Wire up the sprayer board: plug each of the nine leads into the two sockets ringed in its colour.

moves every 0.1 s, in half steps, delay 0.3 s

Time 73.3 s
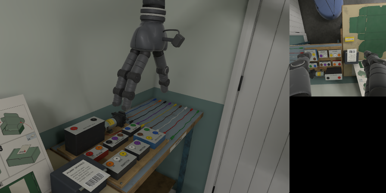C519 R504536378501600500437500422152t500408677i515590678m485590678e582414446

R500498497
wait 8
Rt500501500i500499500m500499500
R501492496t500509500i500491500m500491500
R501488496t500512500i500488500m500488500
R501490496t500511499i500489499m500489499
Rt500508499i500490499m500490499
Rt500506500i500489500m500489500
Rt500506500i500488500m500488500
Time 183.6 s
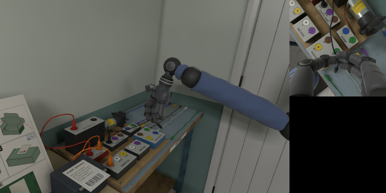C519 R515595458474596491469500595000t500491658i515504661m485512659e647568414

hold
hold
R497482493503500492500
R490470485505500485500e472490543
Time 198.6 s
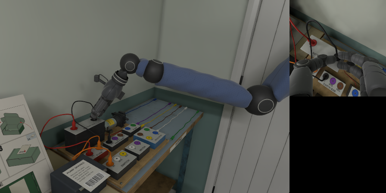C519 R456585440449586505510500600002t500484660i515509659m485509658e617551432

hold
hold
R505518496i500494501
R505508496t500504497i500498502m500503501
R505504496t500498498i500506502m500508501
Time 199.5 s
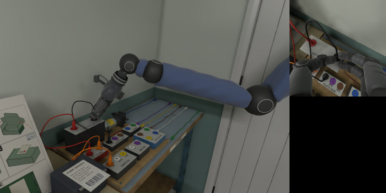C519 R455585440450587505510500600005t500483658i515510657m485513659e616551432

R516474498i500503501
R526470501i500499500
R537472507500504500500i500497499
R557478519497522499500
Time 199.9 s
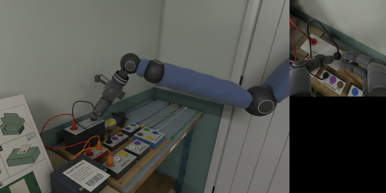C519 R457584440450587505510500600021t500478659i515523661m485520660e617552432

R575488527493542498500
R579498531489552498500
R574504531488558496500
R572510530486558497500
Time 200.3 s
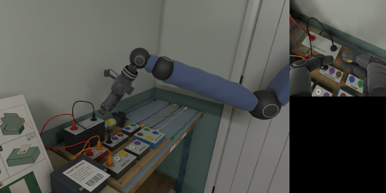C519 R467579443451587509521502598020t500478659i515521660m485520660e623555433

R573516532483558496500
R574516531483558494500
R575518533482558492500
R577524537480556493500e527508524
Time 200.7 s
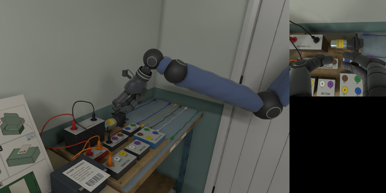C519 R484581450458589519560511580020t500478659i515521660m485520660e634560444

R575526537477556492500e528510512
R575530537477556490500e524508508
R571534534479556489500e522506506
R569538533480556488500
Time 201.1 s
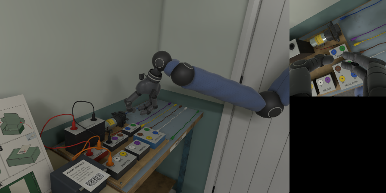C519 R501586458471594520588518545020t500478659i515521660m485520660e641562452

R564542533480556488500
R553544526482556488500
R542544520482558488500
R530542516485558489500
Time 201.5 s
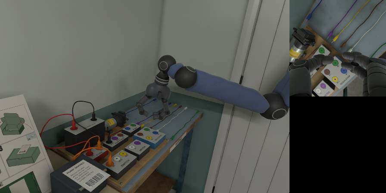C519 R517594466485598513599515502020t500478659i515521660m485520660e648564454

R521538509487554488500
R512528504491538493500
R504518500496520495500
hold
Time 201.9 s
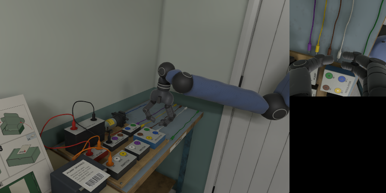C519 R525605471497600503591504458020t500478659i515521660m485520660e649564454

R502498499
hold
hold
R502510495501514502500
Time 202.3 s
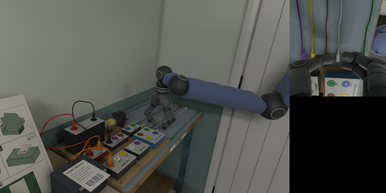C519 R526608471500600500584500446020t500478659i515521660m485520660e647564453

R503522492501530502500t500504498i500497499m500497499e490498497
R503526492500530500500t500502500i500498500m500498500e484494504
R501520497500524500500t500505497i500496498m500496498e482492503
R503518497500514500500t500499500i500500501m500500501e487496494
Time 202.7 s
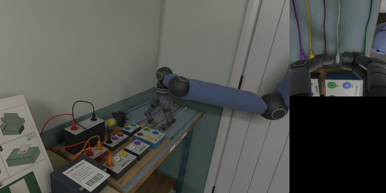C519 R527611471500600500580500440020t500478659i515521660m485520660e647564453

R503512497t500499501i500500501m500501501e493500488
R503508497m500501501
Rt500499502
hold
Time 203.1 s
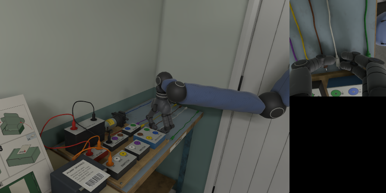C519 R527615470499600500570501428014t500481657i515518660m485518660e645563454

Rm500501500
hold
Rt500505500i500495500m500495500
hold
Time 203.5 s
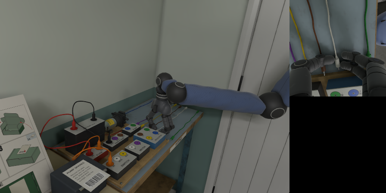C519 R527616470500600500570500428016t500480659i515519660m485518660e645563453

Rt500505500i500495500
Rt500504500i500495500m500495500
Rt500498500m500501500
Ri500495500m500501500
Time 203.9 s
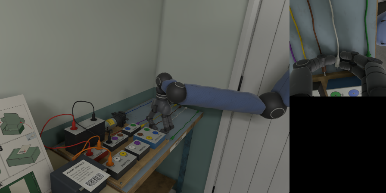C519 R527616470500600500570500428009t500483658i515515660m485515660e645563453

Ri500495500
Ri500495500
Ri500495500
Rt500501500i500501500
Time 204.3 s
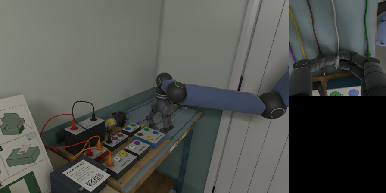C519 R527616470500600500570500428007t500483658i515511660m485514660e645563453

Rt500505499i500499499m500497499
Rt500507497i500497498m500495498
Rt500508497i500495498m500494498
hold
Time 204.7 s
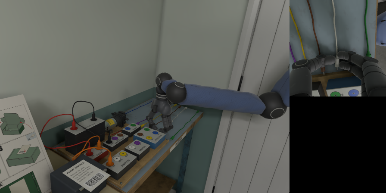C519 R527616470500600500570500428006t500483658i515508660m485515660e645563453

hold
hold
Ri500494498m500494498
hold
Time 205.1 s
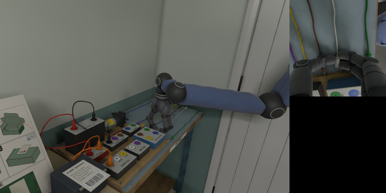C519 R527616470500600500570500428003t500485658i515509659m485513659e645563453

hold
hold
hold
R502492499
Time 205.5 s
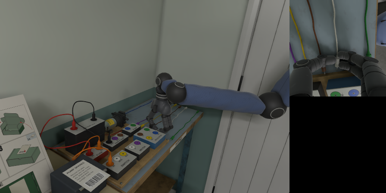C519 R527616470500600500570500428003t500485658i515508660m485513660e645563453

R504482499
R504460499499494503500t500507496m500494497
R508438499500488506500
R514416503501480514500
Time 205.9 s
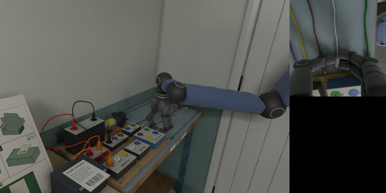C519 R527615470500600500570500428003t500485658i515508660m485513660e645563454

R521402505500470522500
R527394509502462527500
R530394512503458531500
R533394517506456532500
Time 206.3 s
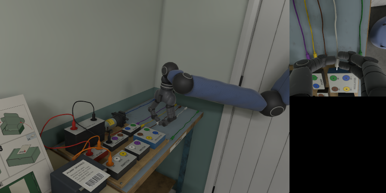C519 R529601471492600500578507437003t500485658i515509660m485513660e650563460

R535392523510458531500
R537394529511462528500
R538394532512462525500
R536394533516464524500
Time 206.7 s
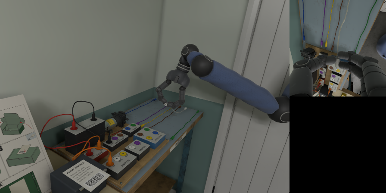C519 R535577474469595497589528465003t500485658i515509660m485513660e661568455

R533394534519466521500
R531396531520468518500
R528402528521470515500
R521422520521474509500e472496488
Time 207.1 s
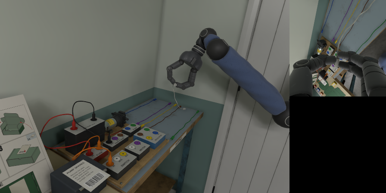C519 R542554482452588495588548494003t500485658i515509661m485513660e664570448

R516442513517480506500e459500445
R514452509517482506500e444498406
R516454509521480505500e441494403
R516456509527476504500e442488413
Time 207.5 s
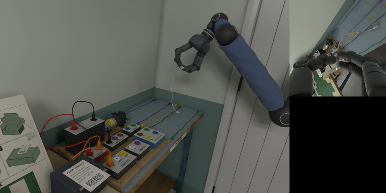C519 R547535488445583497581555521003t500485658i515509661m485513660e660569448

R516462507531474503500e463490448
R512472504530474501500e489496489
R512478504530476499500e506502510
R512482504528476500500e511502513
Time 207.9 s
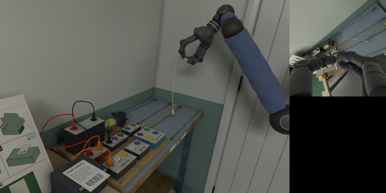C519 R550525490442581501573552544003t500485658i515509661m485513660e648568429

R506480493528476500500e510502509
R501476480528478500500e507502508
R495470472526478501500e505502509
R492466469524478501500e498498507
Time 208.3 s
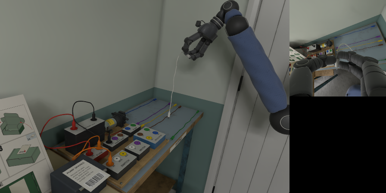C519 R553521492441581508563539567003t500485658i515509661m485513660e648568429

R489458461521478505500
R484452455519480505500
R479456446520480507500
R477468442519480510500
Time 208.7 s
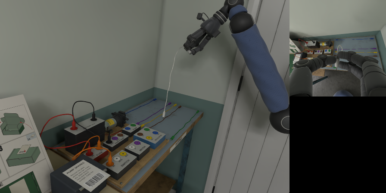C519 R551515486439578514550524583003t500485658i515509661m485513660e650568431

R473484437516482513500
R469498433515482516500
R468504429514484518500
R468504429514486518500
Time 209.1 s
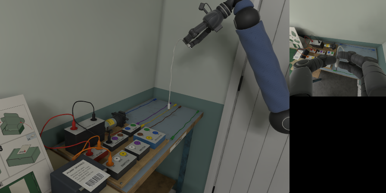C519 R545507475433572515536514592003t500485658i515509661m485513660e649568431

R470504434513486516500
R473502442511488517500
R478502449508490516500
R481502456507492512500
